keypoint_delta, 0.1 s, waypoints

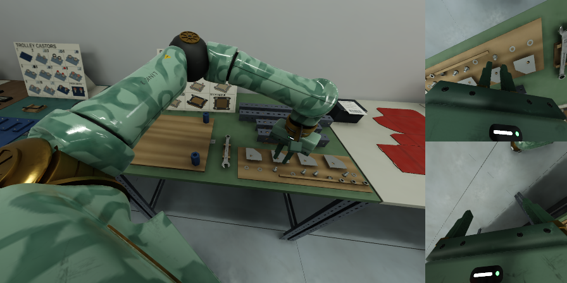R 487 241 -225, 1 100 0, -74 1 67, 110. L 224 369 285, -1 100 0, -74 -1 67, 19. Base. Head 42 46. Camera 448, 0 72 70, 100 0 0

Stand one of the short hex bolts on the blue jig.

R500500500500501501500499501 L500517499502501500502500500 B500500499 E499500
